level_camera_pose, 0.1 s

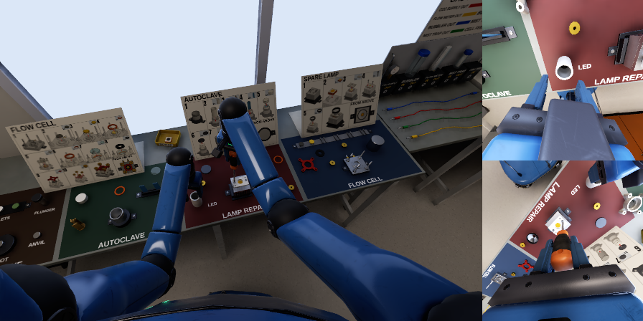R -24 665 471, 0 100 0, -94 0 35, 31. L -187 798 405, -1 100 0, 99 1 -10, 56. Base. Camera 910, 0 82 57, 100 0 0
R494666368500600500406500535031 L453699351499600500599501490056 B500500500

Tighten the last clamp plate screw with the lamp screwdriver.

R493666368500600500401500485000
